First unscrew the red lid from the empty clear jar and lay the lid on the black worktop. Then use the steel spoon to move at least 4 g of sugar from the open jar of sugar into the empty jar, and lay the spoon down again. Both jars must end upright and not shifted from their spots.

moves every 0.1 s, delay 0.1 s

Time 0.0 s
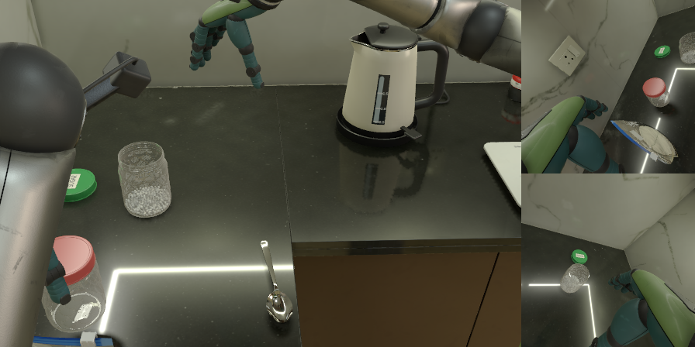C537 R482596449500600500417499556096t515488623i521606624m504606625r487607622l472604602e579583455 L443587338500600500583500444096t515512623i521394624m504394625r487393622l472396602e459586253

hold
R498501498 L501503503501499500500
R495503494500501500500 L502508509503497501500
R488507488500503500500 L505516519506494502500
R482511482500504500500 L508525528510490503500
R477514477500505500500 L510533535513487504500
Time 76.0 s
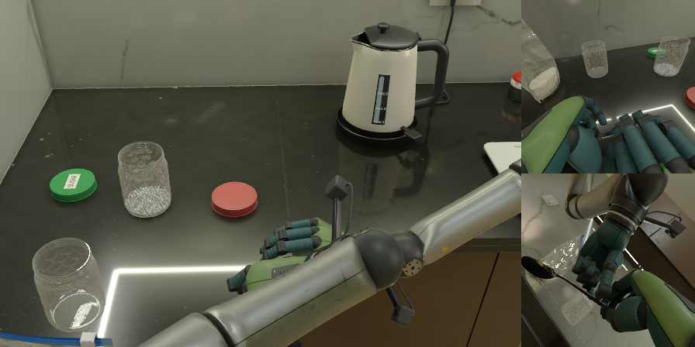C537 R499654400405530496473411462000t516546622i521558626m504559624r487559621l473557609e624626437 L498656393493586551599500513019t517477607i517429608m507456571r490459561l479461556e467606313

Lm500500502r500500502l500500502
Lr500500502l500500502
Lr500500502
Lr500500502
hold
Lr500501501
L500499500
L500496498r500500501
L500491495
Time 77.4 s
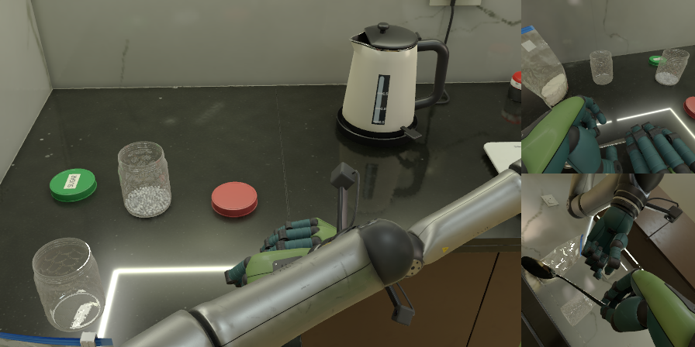C537 R499653400405530496474411462000t516546622i521558626m504559624r487559621l473557609e624626437 L498645387493583555599500512025t516481607i516425608m507456574r490460566l479461559e464602310

R501499500 L483472498519499502500t499515515i499484515e492501471
R503497502 L480475508523499503500t500517511i500484509e498514468
R507492504 L478480518524499504500t501517504i501486502e504524473
R511487507 L476489527522499503500t501513500i501490499e510529480
R515483510 L472501532517499503500t500507499e515534485
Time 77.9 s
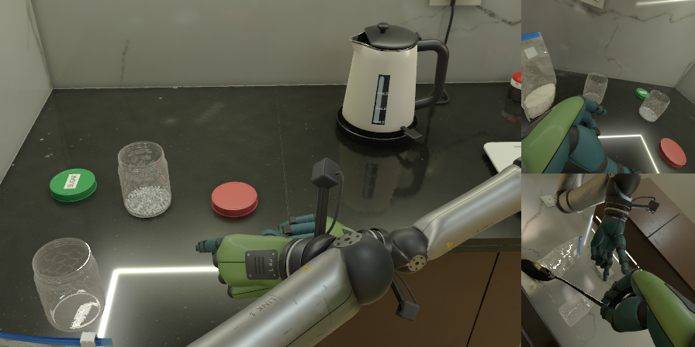C537 R501651401405530496473411462000t516546623i521558626m504559624r487560621l473557609e625625438 L488631392488557581599500514065t516507624i515398625m507456574r490460566l479461559e462605296

R517480511t500515493r501497499 L468511535513500502500t499503499e519537490
R518478511 L465519536510500502500e522537494
R518478511 L464523536508500501500e525535501
R518479512 L463524536507500501500e527533507
R515477512501500501500 L463524536507499501500e530531513
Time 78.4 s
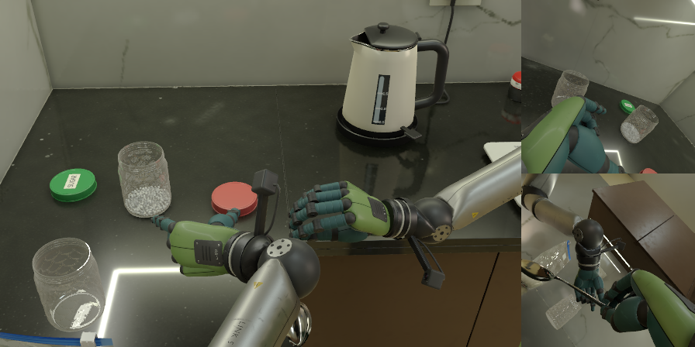C537 R511640407405530496473411462000t516546623i521558626m504559624r488560621l473557609e635614443 L470637411486539591599500515071t515512623i515396624m507456574r490460566l479461559e472623292

R509473510502500502500 L463524535507499501500e532529519
R501467508505501503500 L465524535507500501500e532524525
R492463507508502504500 L468523535506500501500
R487460506509503505500 L475519533504499500500
R484457506510503505500 L482513530503499500500
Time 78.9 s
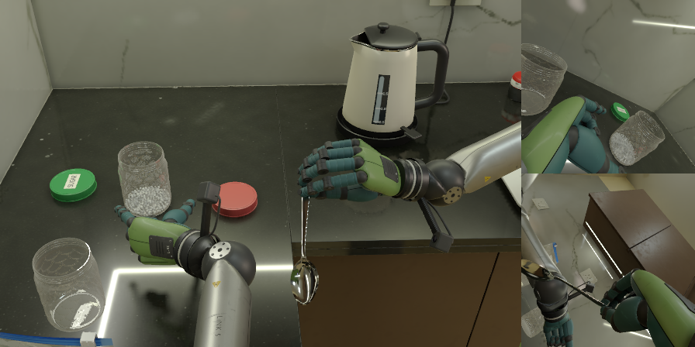C537 R512623412403526501477414454000t516545623i521557626m504559624r488560621l473557609e640604446 L450648430485528595599501515071t515512623i515396624m507456574r490460566l479461559e486635303

R482456505510503504500 L490508524
R481457504509502504500e490503503 L495504516
R481456503508502504500 L499502509
R482457503507502504500
R482456503507502504500
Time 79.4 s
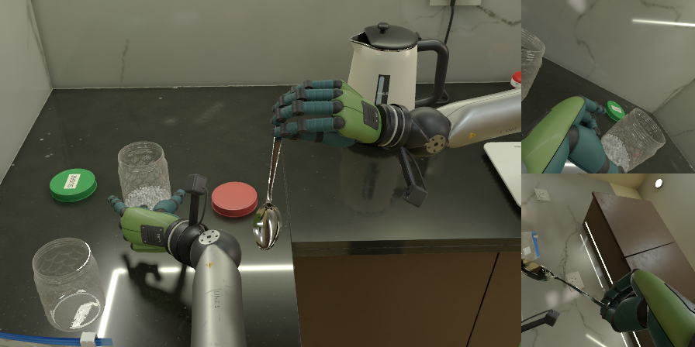C537 R502599414402518509480422441000t516545623i521557626m504559624r488560621l473557609e635604448 L446651440485526595599500516071t515512623i515396624m507456574r490460566l479461559e490633315

R481456503508502504500
R482457503509502505500
R482457502510503506500
R483459501511503506500
R485463501511503505500
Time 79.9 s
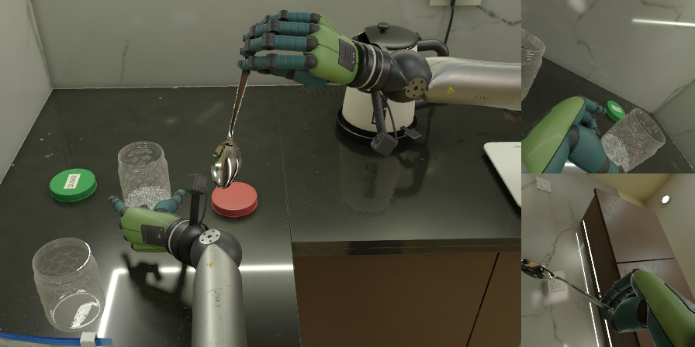C537 R492575416401507516484431429000t516545623i521557626m504559624r488560621l473557609e623607450 L446651440484526595599500516071t515512623i515396624m507456574r490460566l479461559e490633315

R489470501509503504500
R493481501506502503500
R496490501503501502500
R499497500501500501500
hold
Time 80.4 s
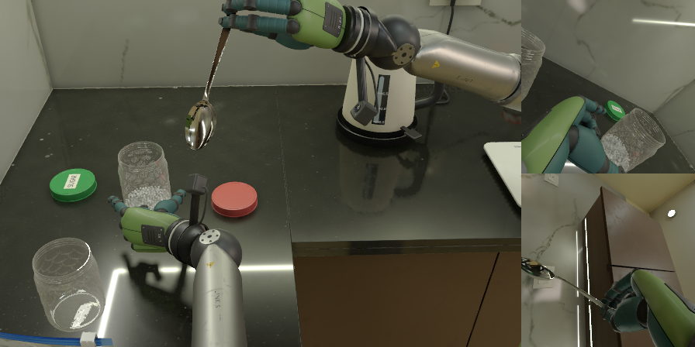C537 R487563417402499520485439422000t516545623i521557626m504559624r488560621l473557609e613608451 L446651440484526595599500516071t515512623i515396624m507456574r490460566l479461559e490633315

hold
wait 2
Rt501514494i500485493
Lm500500502
Li502498499m499498515r500501506l500500502
Li504498500m498484537r499495532l502503517
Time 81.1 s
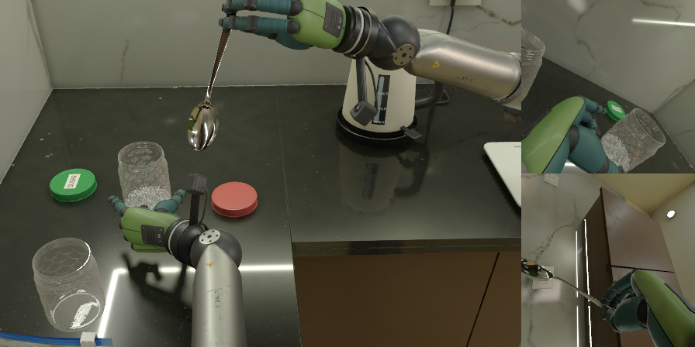C537 R487563416402499519485439422000t516545623i522557625m504559624r488560621l473557609e613608451 L446651440485526595599500516071t515512623i515396624m507456575r490460566l479461559e490633315

Rt500515493i498487494 Li505498500m498453546r496465553l498485542
Lm499443532r499442545l493452544
Lm500461511r498445521l490437523
Lm500480500r499471503l495457502
Lm500491500r500486498l500478493
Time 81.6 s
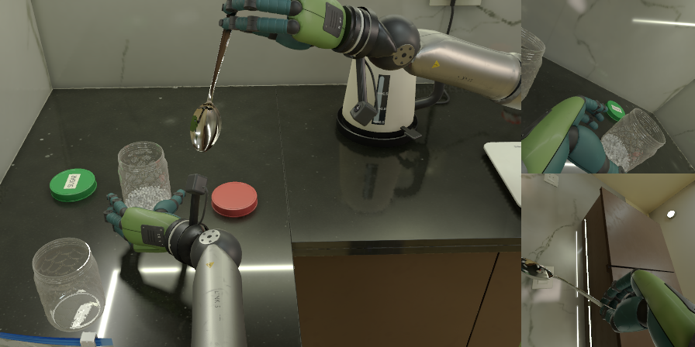C537 R487563416402499519485439422000t516545623i522557625m504559624r488560621l473557609e613608451 L446651440485526595599500516096t515512623i521395624m504402625r488408624l472418610e490633315

Lr500492498l501491496
hold
Ll500498499
L499500504
L499501508
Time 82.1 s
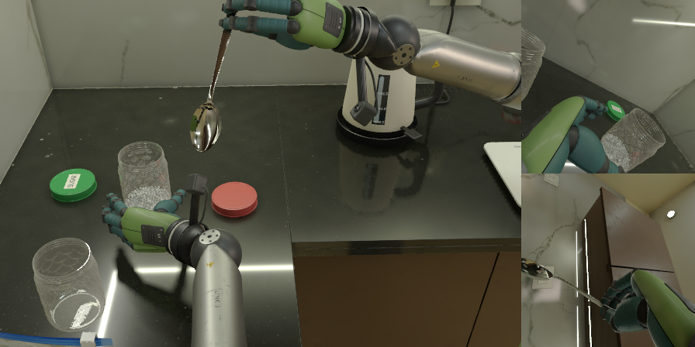C537 R487563416402499519485439422000t516545623i522557625m504559624r488560621l473557609e613608451 L446651440485526595599500516096t515512623i521395624m504393625r487393621l472396603e490633315

L499501515
L498501521
L497502525e504483529
L497502526
L497501522500500500500e514488528
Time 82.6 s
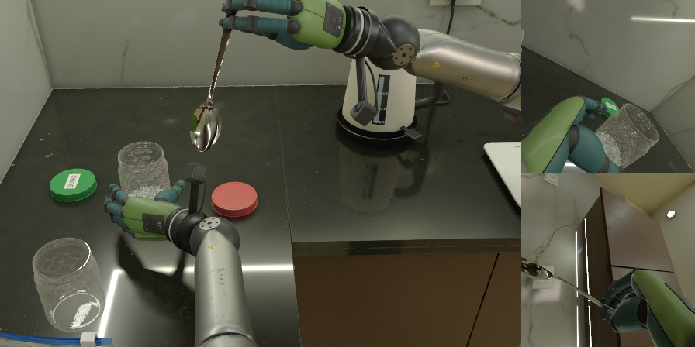C537 R487563416402499519485439422000t516545623i522557625m504559624r488560621l473557609e613608451 L445652449485526595599500516096t515512623i521395624m504393625r487393621l472395602e492628325

L499501518e521494524
L500502511e516497516
Le507499507
hold
Lt500495501i500501500m500501500r500502500l500501500
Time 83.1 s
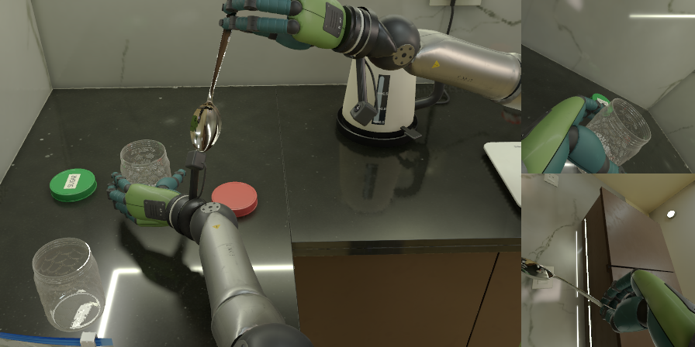C537 R487563416402499519485439422000t516545623i522557625m504559624r488560621l473557609e613608451 L444653457485525596599500516096t515512623i521394624m504393625r487393621l472395602e499624336

Lt500490502i500506501m500507500r500507500l500505503
L500500501t500491501i500511501m500512500r500512500l500508504
Lt500493501i500507501m500512500r500512500
Lt500495500i500505500m500505500r500506500l501507503
Lt500488502i500505501m500501500r500503500
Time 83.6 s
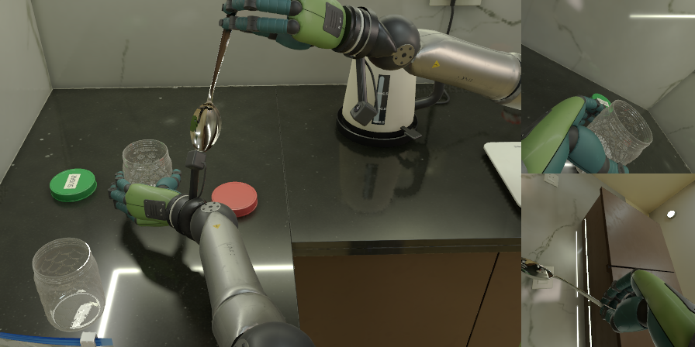C537 R487563416402499519485439422000t516545623i522557625m504559624r488560621l473557609e613608451 L444653457485525596599500516085t515504624i521403625m504404625r488405621l472403606e499624336

Rt500514494i498486494r500495498 Lt501469500i500514501m500505500r500504501l500502501
Lt502452495i500523501m500511500r500507501
Lt502451493i500525500m500513499
Li499526500m500514499l500501500
hold
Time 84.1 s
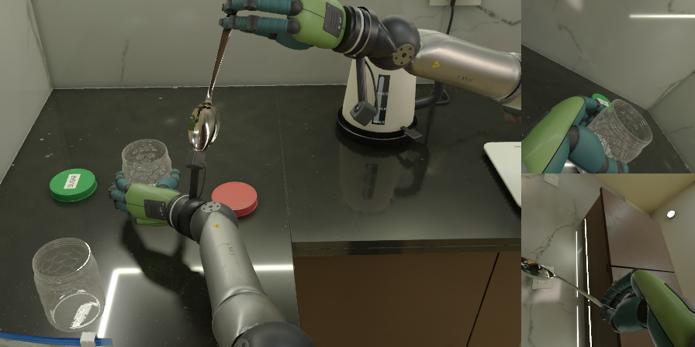C537 R487563416402499519485439422000t516545623i522557625m504559624r487560621l473557609e613608451 L444653457485526595599500516081t516500625i521404625m504403625r487406622l472406608e499624336

hold
Li500527500
hold
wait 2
L500496500
L500492499
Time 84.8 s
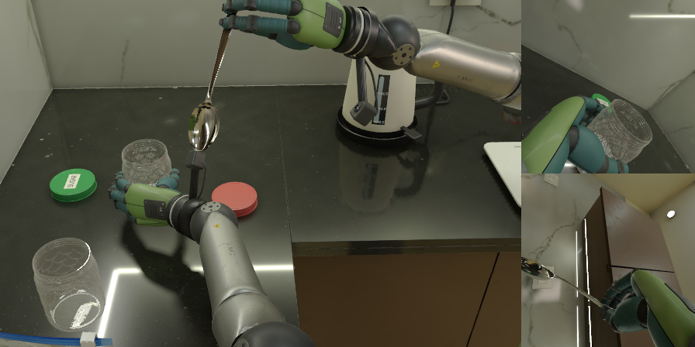C537 R487563416402499519485439422000t516545623i522557625m504559624r487560621l473557609e613608451 L444653457485526595599500516081t516500625i521404625m504404625r487406622l472407608e499624336

L501486496499499500500e491502491
L503482492498498501500e484502485
L505480484497497502500t500452493r501507500e480503478
L509482475496496503500e481507473
L513485467494495504500e486512469
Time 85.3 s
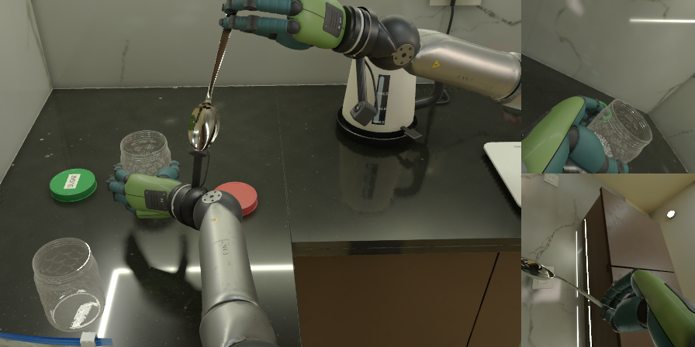C537 R487563416402499519485439422000t516545623i522557625m504559624r487560621l473557609e613607451 L446645453481528594598502519081t516500625i521404625m504404625r487406622l472407608e493625330

L516486463493494505500e491514469
L516487461492493505500e494513471
L515487461492493505500e493509474
L514486461493493504500e491504476
L514486461493493504500e492504478
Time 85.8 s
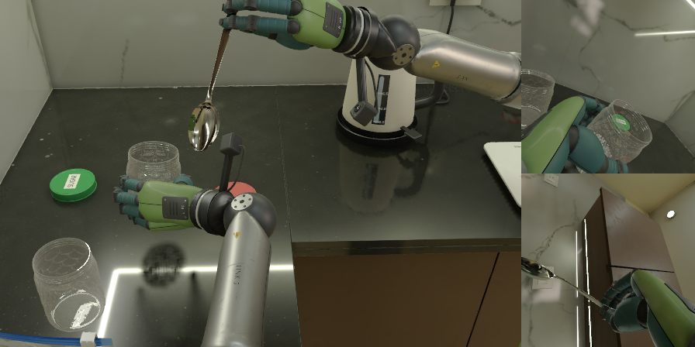C537 R487563416402499519485439422000t516545623i522557625m504559624r487560621l473557609e613607451 L453638432468539587595513529081t515500625i521405625m504404625r487406621l472407608e488631314

L514485461493494505500e495504480
L514484461493493505500e496504481
L513484461493493505500e502508483
R499500499 L514485461493493505500
R498500496 L513484462493493505500
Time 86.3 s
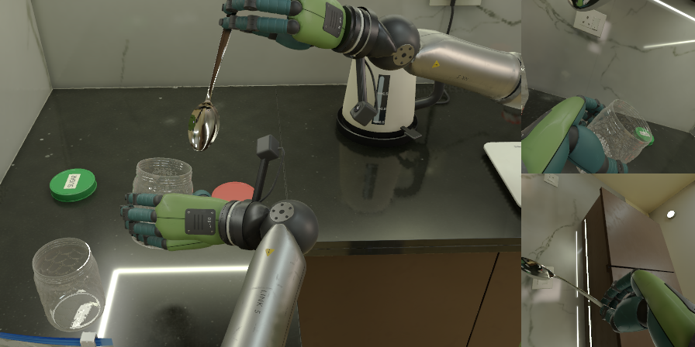C537 R487563416402499519485439422000t516545623i522557625m504559624r487560621l473557609e613607451 L461630410455547576589525537081t515500625i521405625m504404625r487406621l472407608e485634303

R498501493e492514494 L512483462493494504500
R497501489e488519490 L512482461493494504500e503506487
R496501486 L513482462494493505500e516515488
R495502485 L513482462493493505500e527522488
R496502485 L512483463493494504500e531523489
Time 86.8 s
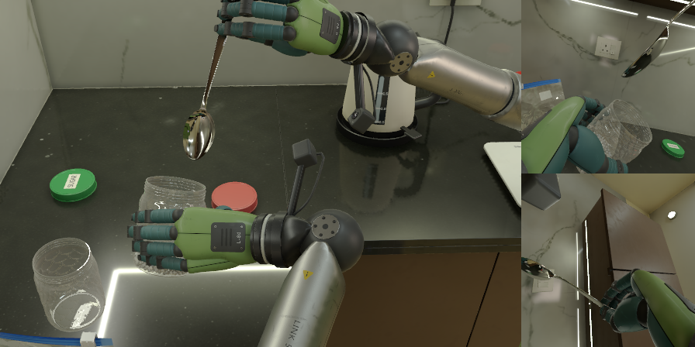C537 R486563412402499519485439422000t516545623i522557625m504559624r487560621l473557609e607616447 L468621389443552564582537543081t515500625i521405625m504404625r487406621l472407608e488639295

R496501485 L510485466494494504500e531520490
R497501488 L509487471496494504500e528517493
R498501492 L506491480497496503500e521511495
R499500495 L503494488498497502500e514507497
L501497495
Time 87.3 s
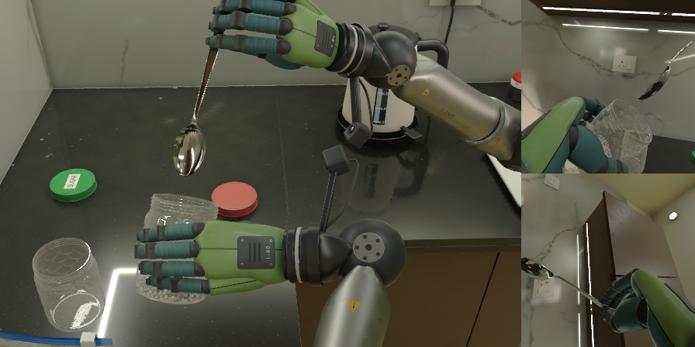C537 R484564405402499520485439422000t516545623i522557625m504559624r487560621l473557609e600625440 L473614372435554553576546546081t515500625i521405625m504404625r487406621l472407608e503648290

R500500500
L500500500
hold
hold
R498502502500498498500
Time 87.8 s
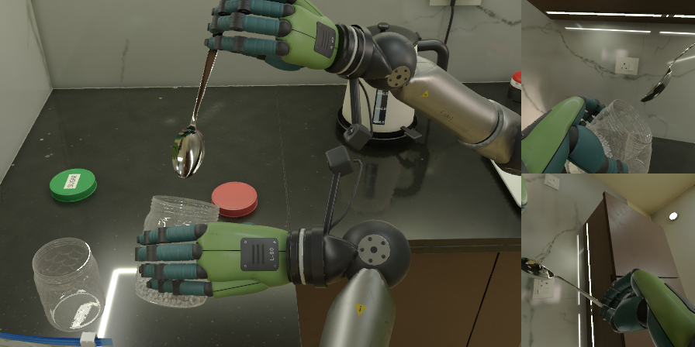C537 R484564405402499520485439422000t516545623i522557625m504559624r487560621l473557609e600625440 L473613370433554551575547547081t515500625i521405625m504404625r487406621l472407608e504649290

R496506505500497496500 L500500500499500500500
R496514505500497495500 L500500500497500501500
R497521501501498495500 L500499500495500502500
R497526496502499497500 L500499501493500502500
R497529492r501495498 L500499501492500502500
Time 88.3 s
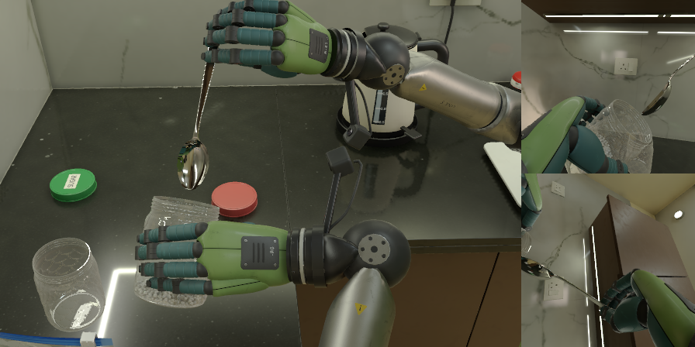C537 R482570406401506516484441421000t516545623i522557625m504559624r487559621l473557609e604618445 L473613370433555549574550545081t515500625i521405625m504404625r487406621l472407608e504649290

R497527490501500499500 L500499500493500502500
R497524489 L501500500495500502500
R497520488 L500500500497500501500
R497517488 L500500500
R497516489
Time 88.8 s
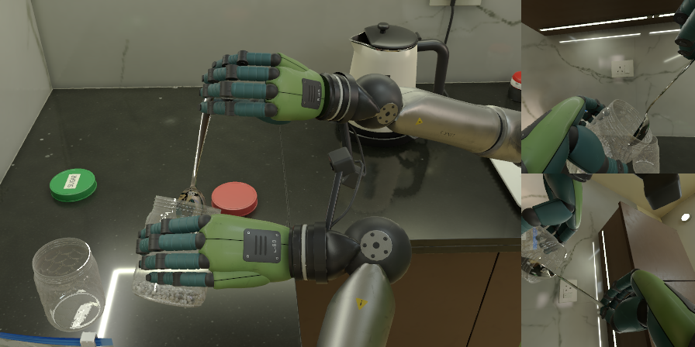C537 R481584401401507516483443420000t516545623i522557625m504559624r488559621l473557609e605625441 L473613370431558543572557539081t515500625i521405625m504404625r487406621l472407608e503648292

R498516489
R498516489499500500500
R497517489 Lt500453493m501515500r501508501
R497516492497500501500 L500500501498500501500
R498516495494500502500 L500499501495500501500
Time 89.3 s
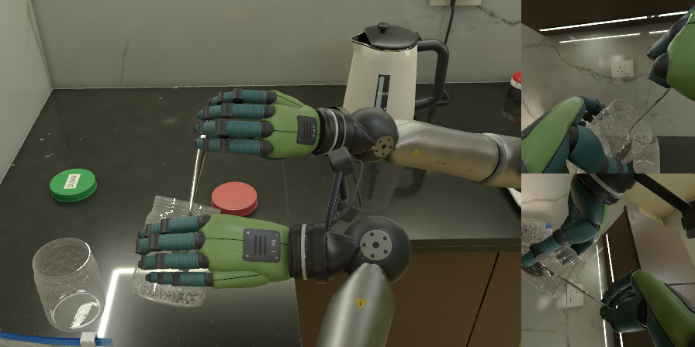C537 R479593394401507516483442420000t516545623i522557625m504559624r488559621l473557609e605632434 L473613370431558543572557539081t515500625i521405625m504404625r487406621l472407608e503648292

R501515501490500503500 L501499501490500503500e502500504
R502516506485500504500e510501499 L501500501486500504500t501453493i499526500r500507500e506502505
R503516509482500505500e509502497 L501500502483500505500e503501505
R502516508481500506500e507505495 L500499502482500505500e504501505
R502517507481500506500e504507492 L500499502482500505500e508503505
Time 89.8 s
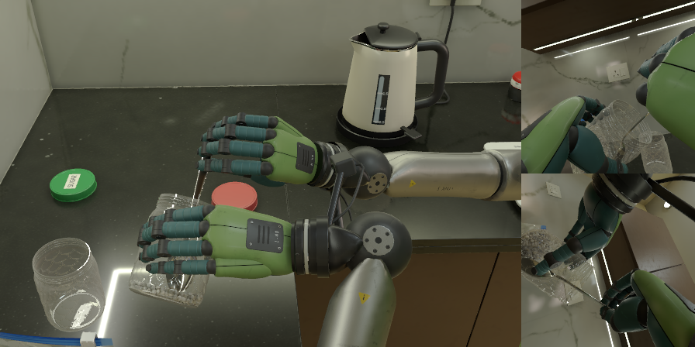C537 R479601395401504514488425435000t516545623i522557625m504559624r488559621l473557609e608634432 L473613370427562530569568526081t514500625i521405625m505404626r487406622l472407608e503648294

R502517506481500505500e502509489 L501500502482500505500
R501518505481500505500e501511487 L501500502482500506500
R500517504482500505500 L500500501483500506500
R501519502482501505500 L500501501483500505500
R501518501482501505500 L501500502483500505500
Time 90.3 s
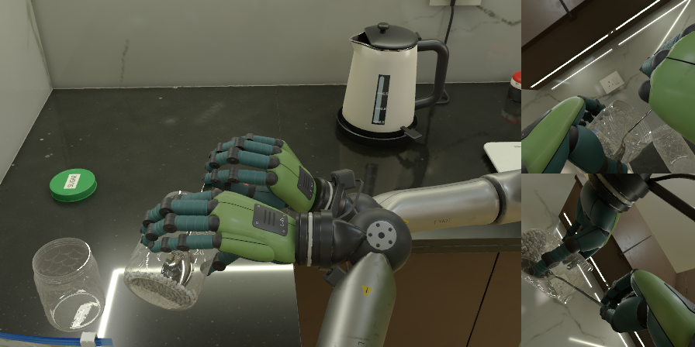C537 R480611399401499513497406465000t516545623i522557625m504559624r488559621l473557609e609638427 L473613371421561509561579501081t514500625i521405625m505404626r487406622l472407608e503647296

R500518500482500505500 L501500502483500504500e501500502
R499517500482500505500 L500501501485500504500e508504501
R500517499484501505500 L500501501489500503500e507503500
R500516499486501504500 L500501501493500502500t502453493
R499515500486500504500 L500500501496500502500
